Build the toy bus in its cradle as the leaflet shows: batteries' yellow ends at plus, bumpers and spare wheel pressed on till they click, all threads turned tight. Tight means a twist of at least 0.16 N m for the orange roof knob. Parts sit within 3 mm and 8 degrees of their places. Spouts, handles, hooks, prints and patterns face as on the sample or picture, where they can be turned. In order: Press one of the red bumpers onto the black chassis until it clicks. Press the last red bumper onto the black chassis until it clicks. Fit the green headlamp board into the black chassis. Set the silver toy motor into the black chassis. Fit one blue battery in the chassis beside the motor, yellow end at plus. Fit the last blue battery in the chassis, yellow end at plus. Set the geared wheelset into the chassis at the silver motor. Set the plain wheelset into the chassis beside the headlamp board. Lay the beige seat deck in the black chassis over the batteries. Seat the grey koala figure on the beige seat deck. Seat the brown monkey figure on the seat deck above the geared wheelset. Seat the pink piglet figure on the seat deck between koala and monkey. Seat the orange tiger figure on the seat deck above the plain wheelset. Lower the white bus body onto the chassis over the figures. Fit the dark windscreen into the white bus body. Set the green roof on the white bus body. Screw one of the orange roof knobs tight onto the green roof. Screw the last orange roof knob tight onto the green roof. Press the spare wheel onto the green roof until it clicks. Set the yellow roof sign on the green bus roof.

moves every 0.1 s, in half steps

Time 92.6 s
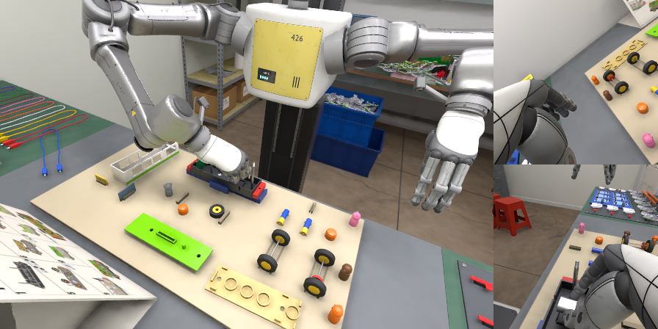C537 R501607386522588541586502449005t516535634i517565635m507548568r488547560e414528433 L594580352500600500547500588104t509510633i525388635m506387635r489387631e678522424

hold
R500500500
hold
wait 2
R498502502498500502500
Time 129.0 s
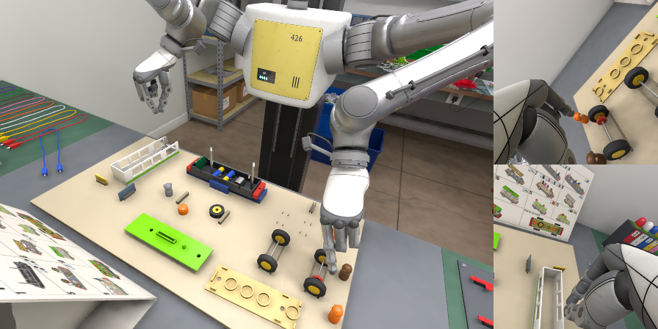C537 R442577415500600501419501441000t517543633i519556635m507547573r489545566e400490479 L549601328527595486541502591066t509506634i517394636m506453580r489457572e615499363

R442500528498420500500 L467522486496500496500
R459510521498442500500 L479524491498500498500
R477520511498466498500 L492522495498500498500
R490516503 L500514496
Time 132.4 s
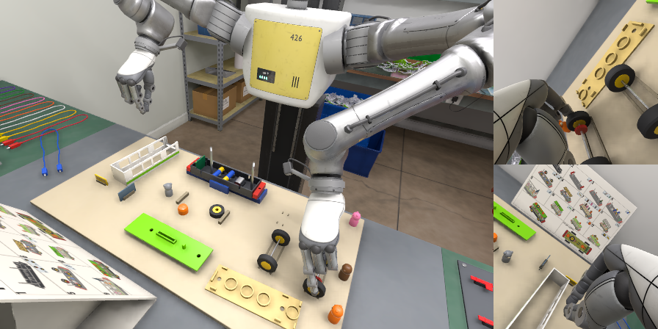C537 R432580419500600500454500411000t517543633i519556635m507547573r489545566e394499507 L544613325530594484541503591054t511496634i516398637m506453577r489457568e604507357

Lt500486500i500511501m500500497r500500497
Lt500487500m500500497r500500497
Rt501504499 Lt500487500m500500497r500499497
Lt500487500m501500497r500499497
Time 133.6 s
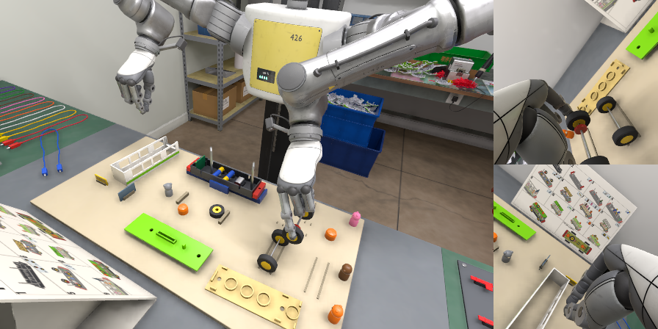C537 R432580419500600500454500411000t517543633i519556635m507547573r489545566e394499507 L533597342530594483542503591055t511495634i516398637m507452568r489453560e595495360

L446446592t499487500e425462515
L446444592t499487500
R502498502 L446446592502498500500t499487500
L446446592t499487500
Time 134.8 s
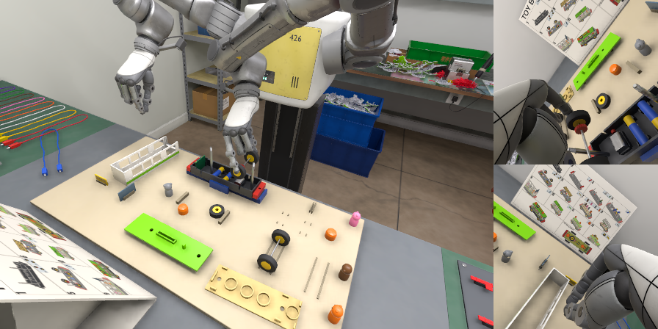C537 R432580419500600500454500411000t517543633i519556635m507547573r489545566e394499507 L505597387531594484541502591054t511495634i517398636m507451568r489453560e545495370

L502536502t499487500
Lt499487500
L502500502t499487500
Lt499487500
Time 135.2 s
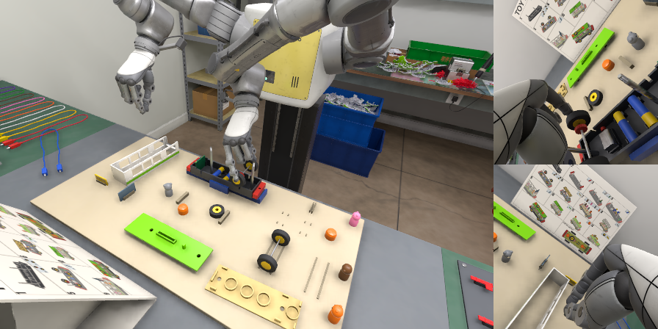C537 R432580419500600500454500411000t517543633i519556635m507547573r489545566e394499507 L505602388530594484541502591054t511495634i517398636m507451568r489453560e543499369

Lt500487500
Lt500487500
Lt500487500
L504502500502500500500t500487500
Rt501502499 L504508500t500487500
L504516500t500487500
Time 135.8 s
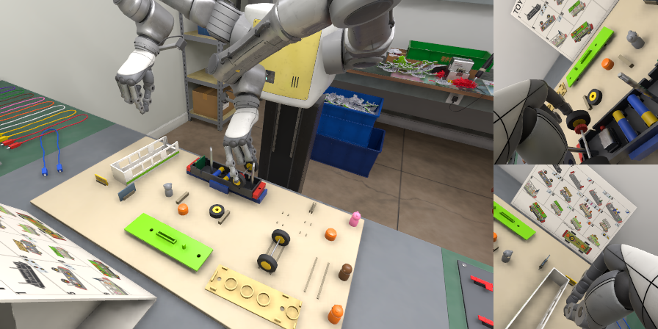C537 R432580419500600500454500411000t517543633i519556635m507547573r489545566e394499507 L505603387530594485541501591054t511495634i517398636m507451568r489453560e543499369

L504520502t500487500
L502522502t500487500
L502522502t500487500
Rt499496501i499502501m499500507r500499506 L502518502t500487500
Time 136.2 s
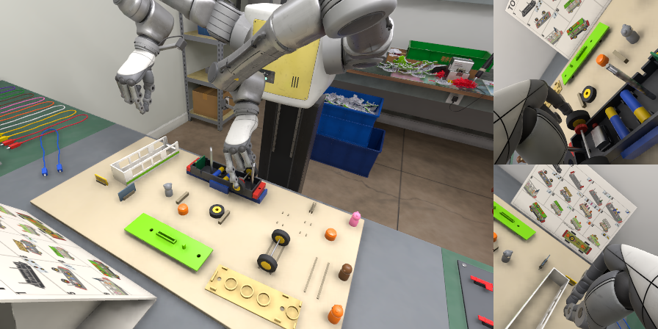C537 R432580419500600500454500411000t517543633i519556635m507547573r489545566e394499507 L505608387531594485541501591054t511495634i517398636m507451568r489453560e541503368

Rt500498501 L502512502t500487500
Rm500500506 L502510500t500487500
Rt500501500i500499500 L502510500t500487500
Rt500502500 L502510500t500487500
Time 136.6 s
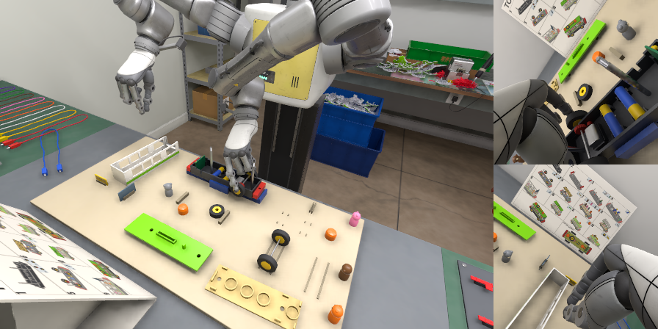C537 R432580419500600500454500411000t517541634i518558636m507547580r489544571e394499507 L505610387530594485541501591054t511495634i517398636m507451568r489453560e540506368

Rt500503500 L502508502t500487500i499512501
L502504502500498500500t500487500
Rt501503500i500499499 Lt500487500
Rt501504498i501493497m500500499 Lt500487500
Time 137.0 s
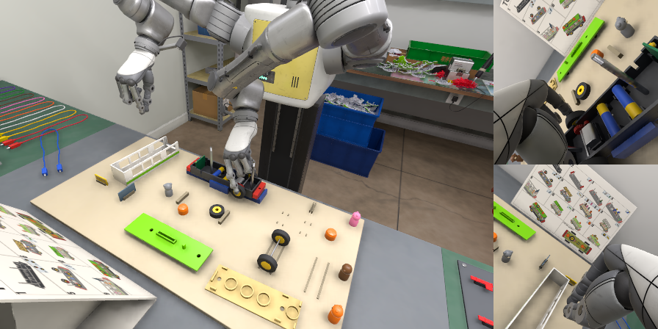C537 R432580419500600500454500411000t517543634i518557636m507547580r489544571e394499507 L505612387531594485540501592055t511495634i516398636m507451568r489453560e539507368

Rt503514494i503482493m500500497r500500497 Lt500487500
Rt503514494i503482493m500500496 Lt500490500i501509501
Rt501505498i500492497r500500497 Lt500497500i500503500
Rt500501500i495498499m500500497r500500497 Lt500501500i500499500
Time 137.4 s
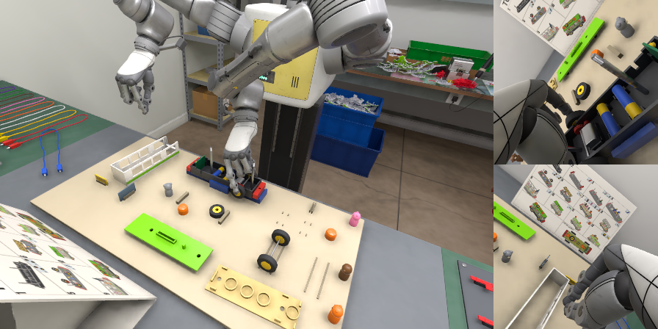C537 R432580419500600500454500411000t517544633i523553635m507547577r489544569e394499507 L505612387531594485540501592055t511496634i516398636m507451568r489453560e539507368

Rt500501499i496498499m500500497r500500497
Rm500500497r500500497 Lt500501500
Rr500501498 Li500500501
Ri500497499 Lt500502500i500498500
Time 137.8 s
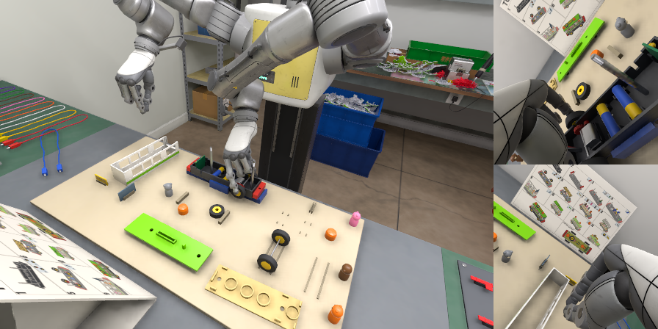C537 R432580419500600500454500411000t517542633i519555635m507547573r489544565e394499507 L505612387531594485540501592058t511498634i516396636m507451568r489453560e539507368

Rr500501500
Lt500501500
hold
hold
hold
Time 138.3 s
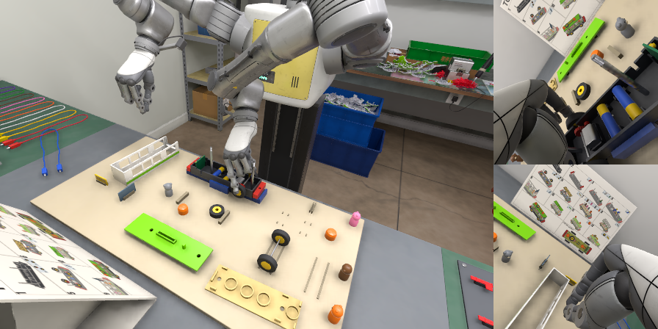C537 R432580419500600500454500411000t517542633i519555635m507547573r489545565e394499507 L505612387531594485540501592060t510500634i516397637m507451568r489453560e539507368

L504498502t500498500i500497499
L504486502
L502474500t500498501i500496499
L502468500
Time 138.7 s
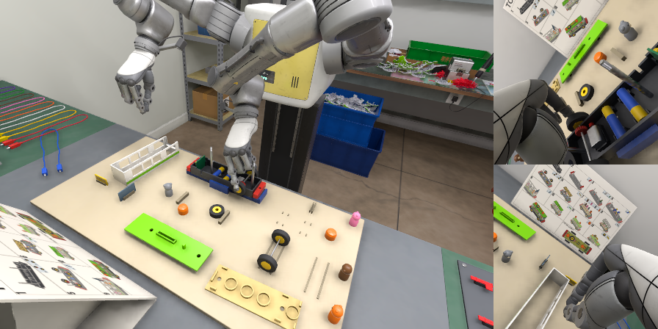C537 R432580419500600500454500411000t517542633i519555635m507547573r489545565e394499507 L505609387531594485540501592059t510500634i516396637m507451568r489453560e540505368

L502468502
L502480502t499499500m500502512r500503511
Lt499495500i500505501m500502509r500503508
Lt500489500i501511502m500500503r500501503
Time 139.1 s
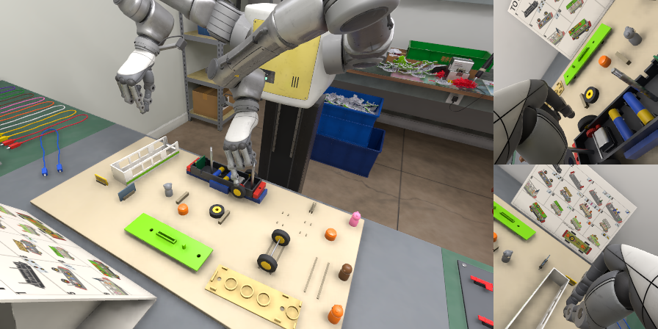C537 R432580419500600500454500411000t517542633i519555635m507547573r489545565e394499507 L505605388531594485540501592053t511496635i516399637m507454577r489456568e542501368

Lt499506499i500496499m499499504r500500503
Lt499508499
Lt498511499i499491497
L504494500t499507500i500496499m500500501
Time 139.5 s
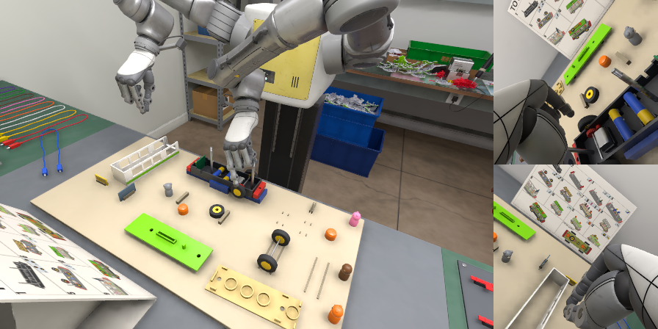C537 R432580419500600500454500411000t517542633i519555635m507547573r489545565e394499507 L505605387531594485540501592062t510502634i516395636m506453580r489456571e542501368

L504478498
L505460492500500502500t500502500
L514452469502500506500
L524454440505500512500
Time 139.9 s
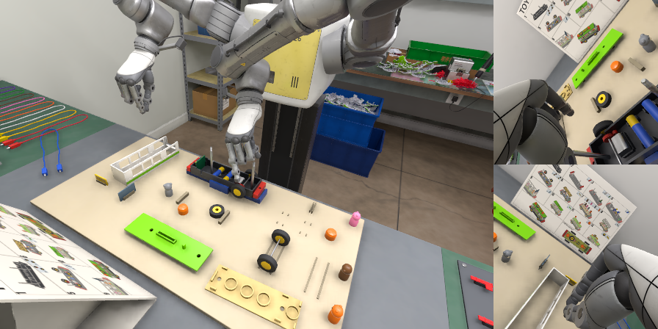C537 R432580419500600500454500411000t517542633i519555635m507547573r489545565e394499507 L506597383528595486540501592067t509506634i516392636m506453580r489456571e549496367

L533478416507502516500
L540504403509500517500
L540518397509500517500
L538518397507500518500e617522479
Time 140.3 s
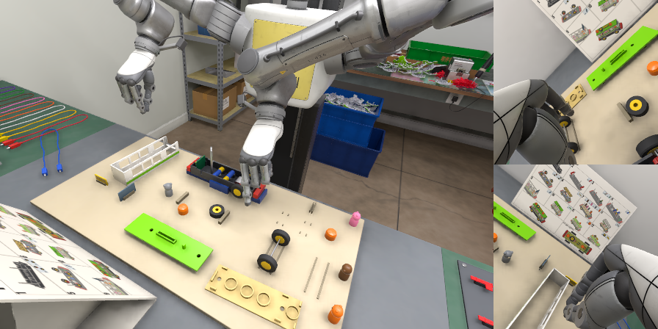C537 R432580419500600500454500411000t517542633i519555635m507547573r489545565e394499507 L514598361516599493541500591067t509506634i516392636m506453580r489456571e577496360

L538518399505500518500e611522487
L538518401505500520500e604528494
L536520410507500518500
L531520422505500516500
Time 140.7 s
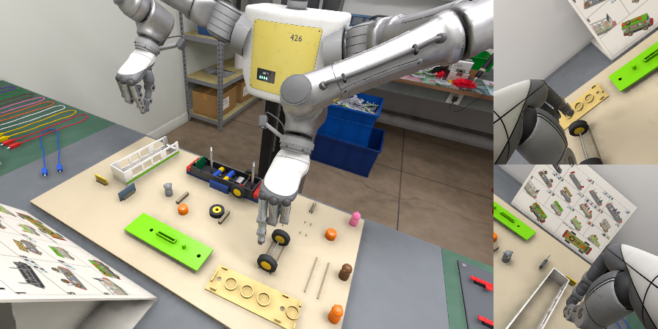C537 R432580419500600500454500411000t517542633i519555635m507547573r489545565e394499507 L521602341503600498541500591067t509506634i516392636m506453580r489456571e599501358

L519524449503500510500
L510528475502500506500
L502518494
L500504500
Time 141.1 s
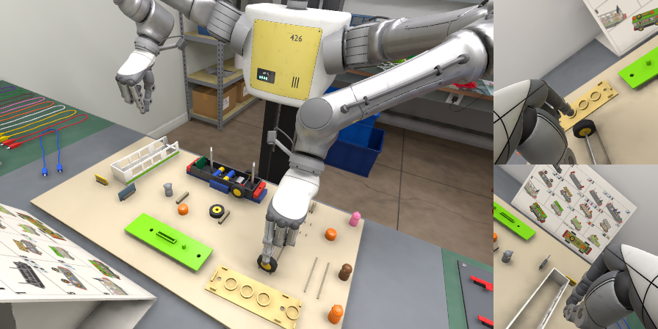C537 R432580419500600500454500411000t517542633i519555635m507547573r489545565e394499507 L522607336500600500541500591067t509506634i516392636m506453580r489456571e605506358

L500498504498500500500
hold
hold
L500514500
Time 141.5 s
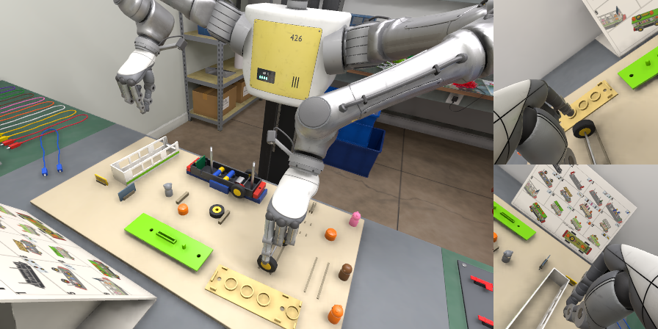C537 R432580419500600500454500411000t517542633i519555635m507547573r489545565e394499507 L522607336500600499541501591067t509506634i516392636m506453580r489456571e604506357

L500526500
L502528500
L502524502
L502514504
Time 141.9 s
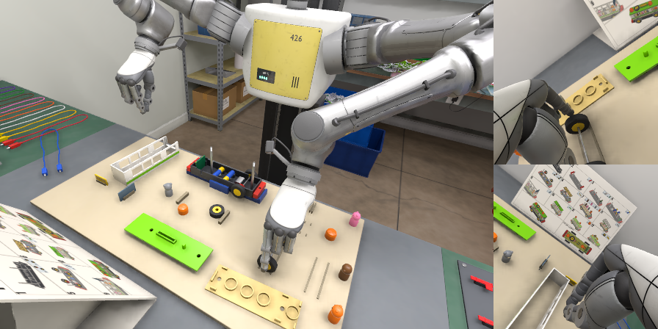C537 R432580419500600500454500411000t517542633i519555635m507547573r489545565e394499507 L522613336500600499541501591067t509506634i516392636m506453580r489456571e603510356

hold
hold
Lt500498500
Lt501497500i500502500
hold
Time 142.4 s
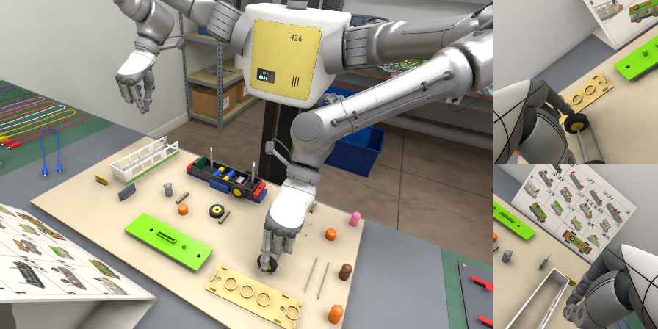C537 R432580419500600500454500411000t517542633i519555635m507547573r489545565e394499507 L522613336500600499541501591064t510503634i516394636m506453580r489456571e602510356

Lt501497500i500503500
Lt501497500i500503500
Li500503500
Lt501497500i500503500
Li500503500
Lt501497500
Lt500498500
Lt500492501i500507501m500500498r500500498
Lt500487501i500513501m500500496r500500497
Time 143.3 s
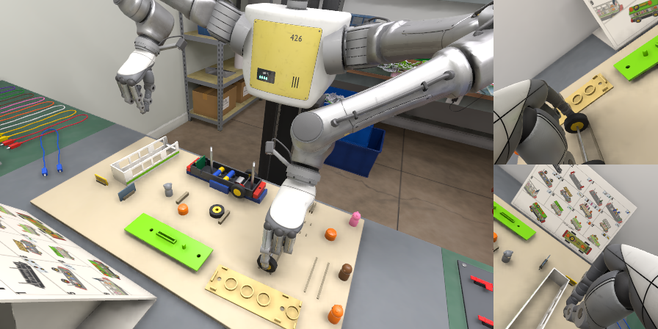C537 R432580419500600500454500411000t517542633i519555635m507547573r489545565e394499507 L522613336500600499541501591056t511498634i517399636m506453580r489456571e602510356

Lt500486501i500513501r500500497
Lt500486500i500514501m500500497r500500497
Lt500487500m500500497r500500497
Lt500487500m501500497r500500497
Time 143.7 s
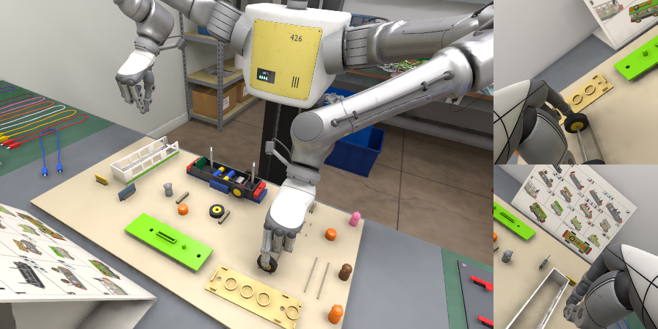C537 R432580419500600500454500411000t517542633i519555635m507547573r489545565e394499507 L522613336500600499541501591054t511497634i516400636m506453575r489456566e602510356

Lt500487500i501514501m501500497r500500497
L500486502500498500500t500487500m500500497r500499497
L498466504500494500500t500487501m500500497r500499497
L489452519500476500500t499487501m500500497e474472504
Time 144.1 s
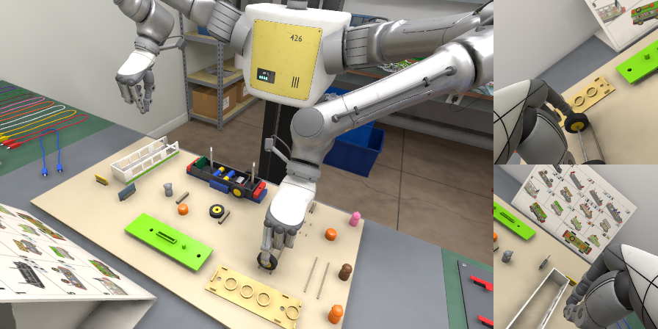C537 R432580419500600500454500411000t517542633i519555635m507547573r489545565e394499507 L522610336500600499539501592055t511497634i517400636m507453571r489455563e603508356

L476452540500448500500t499487500m500499497r500499498e432476498
Ri501498499 L463458554500426500500t500486500e397486494
L456462563500414500500t500486500r500499499e376492498
Rt500502499 L456462565500412498500t500486500r499499499e370496506
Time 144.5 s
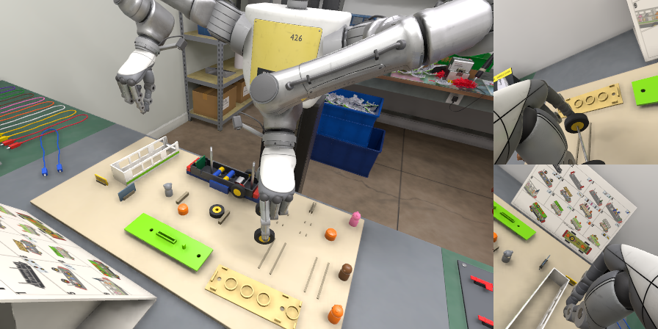C537 R432580419500600500454500411000t517542633i519555635m507547573r489545565e394499507 L515601346499600499490501600055t511497634i517400636m507452568r489454561e584504356

L458462567500412498500t500486500e376502512
L460462567500412498500t500486500e389510515
L460462565502412498500t500486501e397510520
L458464565502412500500t500486501e406494530
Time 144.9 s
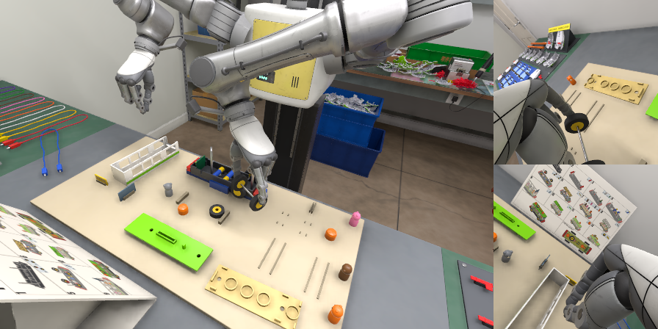C537 R432580419500600500454500411000t517542633i519555635m507547573r489545565e394499507 L507594358500600499438501578055t511497634i517400636m507452568r488454560e561504359

L458462565502410500500t500486501e408476542
L460462565500410500500t500486500e426484537
Rt501503500 L460462563500412500500t500486500e445504523
Ri500497500 L460464563502412500500t500486500
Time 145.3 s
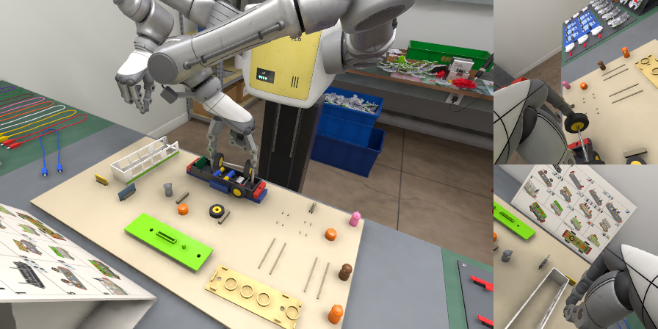C537 R432580419500600500454500411000t517542633i519555635m507547573r489545565e394499507 L498586372500600499403501523055t511497634i517400636m507452568r488454560e546501367

L460464563502412502500t500486500
L460464563502410502500t500486500
L460464565502410502500t500486500
L460472565500412502500t500486500e498502500
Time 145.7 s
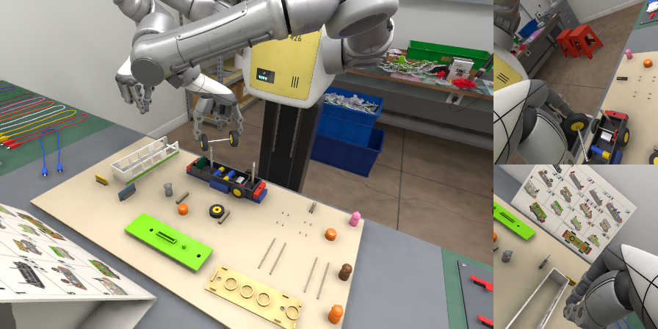C537 R432580419500600500454500411000t517542634i519555636m507547573r489545565e394499507 L488578386501600499409500458055t511497634i517400636m507452568r488454560e542503368

L460488563500412502500t500486501e505512492
L465520556502420502500t500486501e509534481
L475564542504438502500t500486501e505552480
L486592525502462502500t500486500
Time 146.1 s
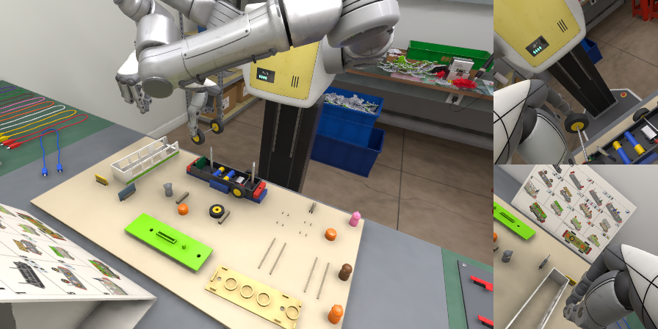C537 R432580419500600500454500411000t517542634i519555636m507547573r489545565e394499507 L479582399501600499453500412055t511497634i517400636m507452568r488454560e543508365

L495600512502482502500t500486500
L500586504t500486500
L502562502t500486500
L504534502t500486500
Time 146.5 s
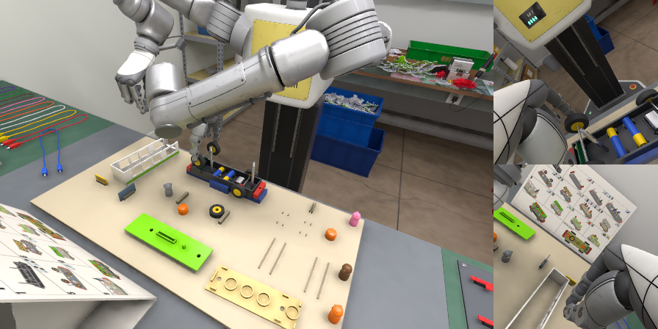C537 R432580419500600500454500411000t517542634i519555636m507547573r489545565e394499507 L478600400501600500460501408055t511497634i517400636m507452568r488454560e541519363

L504514502t500486500
Lt500486500
Lt500486501
Lt500486501
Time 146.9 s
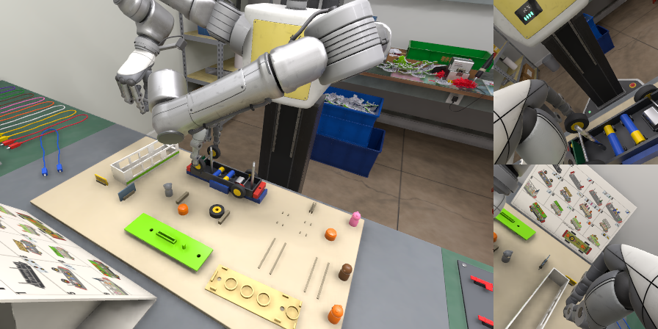C537 R432580419500600500454500411000t517542634i519555636m507547573r489545565e394499507 L478602400501600500460500408055t511497634i517401636m507452568r488454560e541520363

L504500502t500486501
L504504502498500502500t500486500
L504510502t500486500
L504516502t500486500
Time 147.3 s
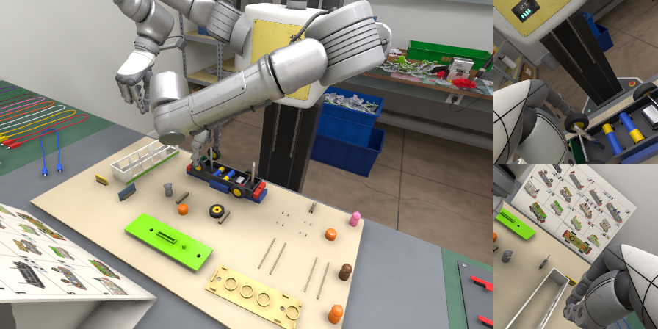C537 R432580419500600500454500411000t517542634i519555636m507547573r489545565e394499507 L479604401500600499460499408055t511497634i517400636m507452568r488454560e541521363

L502520502t500486500
L502522500t500486500
L502518500t500486500
Ri500496499 L502514502t500486501
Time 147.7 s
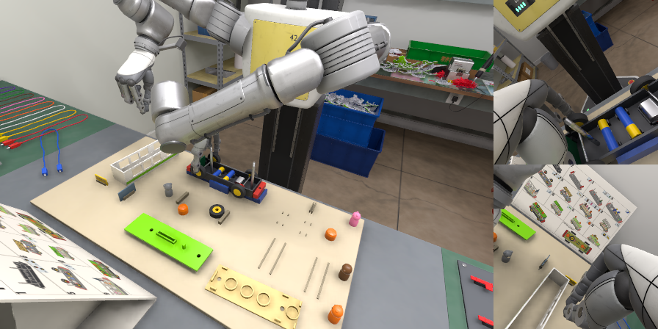C537 R432580419500600500454500411000t517542634i519555636m507547573r489545565e394499507 L478608400500600500460500408055t511497634i517400636m507452568r488454560e540524363

L504510502t500486501
L504510500t500486501
Ri500497499 L502510500t500486500
L502510500t500486500
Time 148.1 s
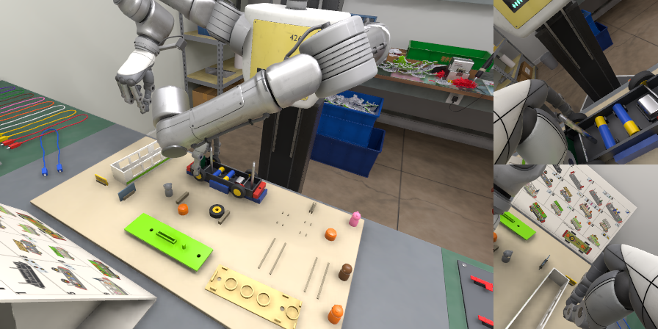C537 R432580419500600500454500411000t517541634i519554635m507547573r489545565e394499507 L478611400500600500460499408055t511497634i517400636m507452568r488454560e540526363

L502506502t500486500
L504502502t500486500
Ri501498499 Lt500486500
Lt500486500
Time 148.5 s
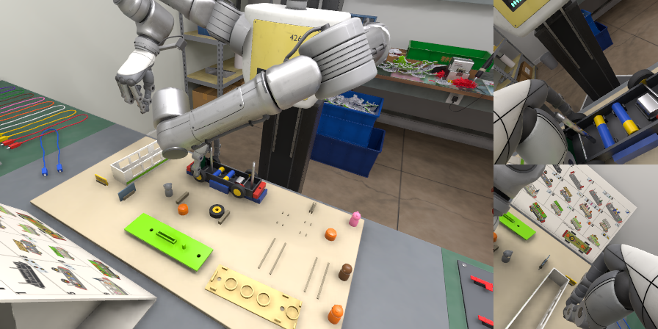C537 R432580419500600500454500411000t517541634i519553635m507547573r489545565e394499507 L479612400500600500460500408055t511497634i517401636m507452568r488454560e540526363

Rt501504499 Lt500486501i500513501
Lt500493501i500506501
Lt500499500i501500500
Lt500501500i500499500
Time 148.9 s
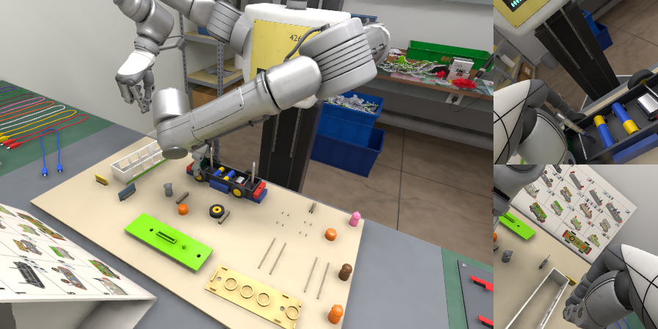C537 R432580419500600500454500411000t517540634i519552635m507547573r489545565e394499507 L479612400500600500460500408057t511499634i517399636m507452568r488454560e540526363

Ri500501500
Rt501504498 Lt500501500i500499500
Lt500501500
Lt500502500i500498500
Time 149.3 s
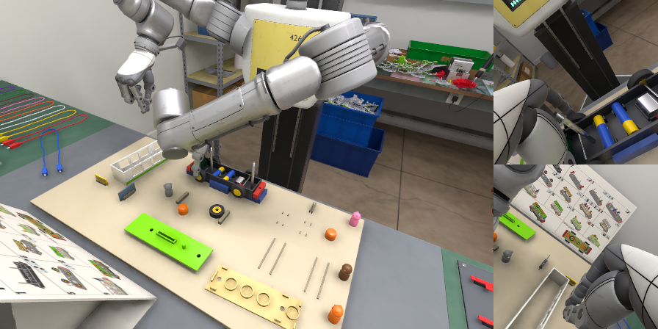C537 R432580419500600500454500411000t517540634i519552635m507547573r489545565e394499507 L479612400500600500460499408059t510500634i517398636m507452568r488454560e540526363

hold
Lt500502500m500501504r500502504
Lt500502500i500499500m500500506r500501506
Rt501504499 Li500499500m500500506r500500507
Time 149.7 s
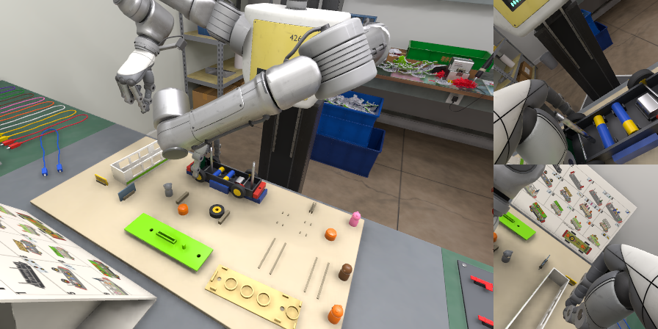C537 R432580419500600500454500411000t517540634i519552635m507547573r489545565e394499507 L479612401500600499460499408063t510503634i517396636m507452573r488455565e540526363

Li500499500m500500507r501501506
Lr501501505
Rt501504499i500502500 Li499499500m500501504r501502503
L502490502m500500502r500501502
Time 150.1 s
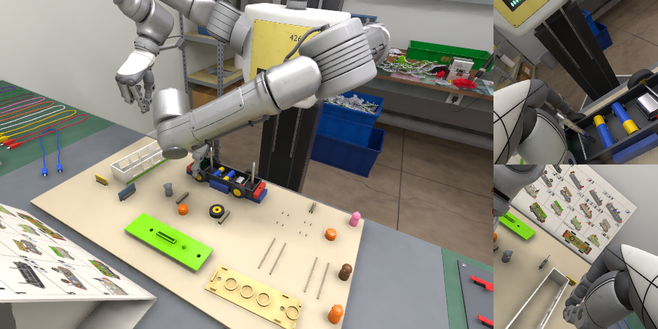C537 R432580419500600500454500411000t517540634i519552635m507547573r489545565e394499507 L479612400500600499460499408063t510503634i517395636m507453579r489456570e540526363

L502474502
Rt501503499 L502464500
L502462500
L502470502
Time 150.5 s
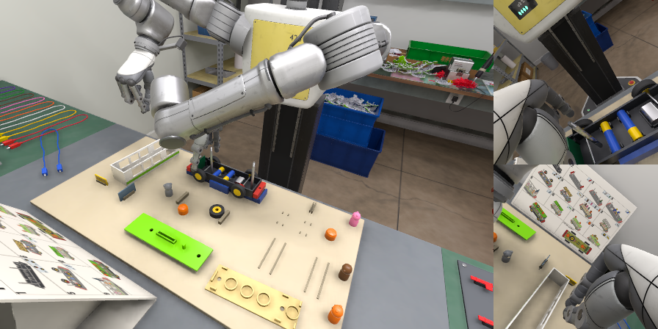C537 R432580419500600500454500411000t517540634i520552635m507547573r489545565e394499507 L478604400499600499460499408064t510503634i516394636m507453580r489457571e541522363

L502486502
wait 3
L504498502
hold
Lt500501500i500499500
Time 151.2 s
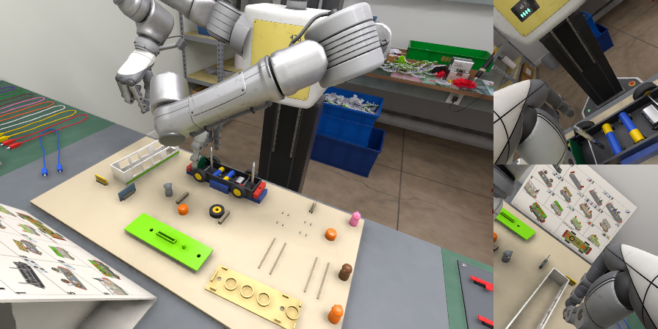C537 R432580419500600500454500411000t517540634i520552635m507547573r489545565e394499507 L479604401500600499460499408064t510503634i516394636m507453580r489457571e541521363

Lt499503500i500497499
Lt499505500i500495499
Lt499505499i500495498
hold
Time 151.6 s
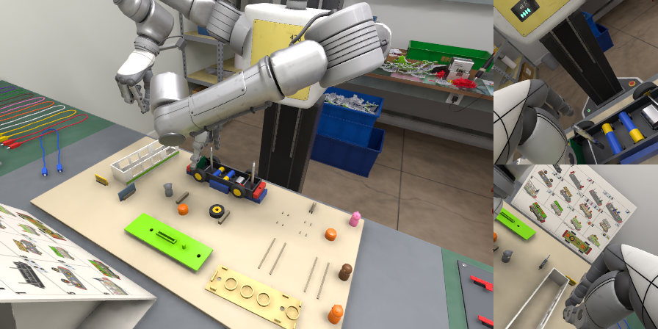C537 R432580419500600500454500411000t517540634i520552635m507547573r489545565e394499507 L479604401500600499460499408071t509509633i516392635m507453580r489457571e541521363

hold
Lt500501500i501496499
hold
Ri500503500 L502496500t500496501i500499500
